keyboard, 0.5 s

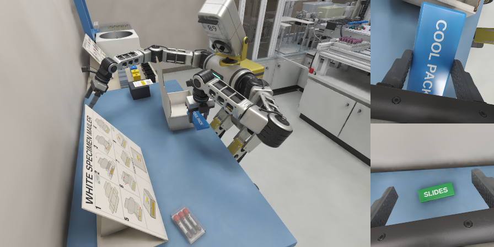R -499 497 893, -59 74 -32, -47 0 88, 110. L 40 503 726, -8 97 24, 95 0 30, 57. Base. Camera 1399, -2 59 81, 100 3 0

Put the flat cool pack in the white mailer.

L> a45 f3 w110 e2 x10
